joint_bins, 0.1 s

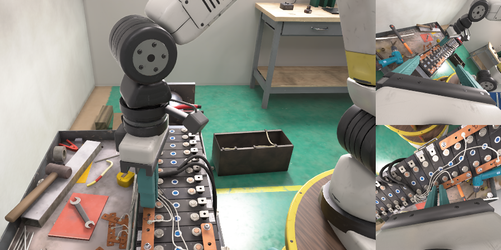R joints 16 13 10 116 -15 51 33, 501 -237 1010, 1 0 -100, 50 87 0, 8. L joints 8 14 -3 105 46 80 90, 520 56 1165, -6 -82 -57, -89 -22 41, 110. Camera 583 140 1392, -31 -79 -52, -94 35 3

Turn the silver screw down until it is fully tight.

131 128 132 128 127 128 172 1 128 128 128 128 128 128 128 255
